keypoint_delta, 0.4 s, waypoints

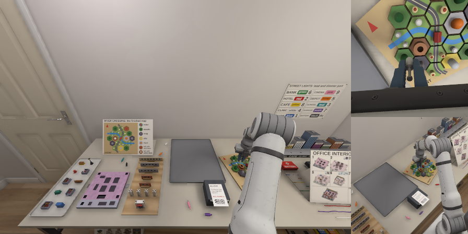R 454 664 561, -1 100 0, 95 1 -31, 13. Base. Camera 770, 0 50 87, 100 0 0

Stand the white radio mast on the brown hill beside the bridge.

R525531499514499496491499504 B500500500
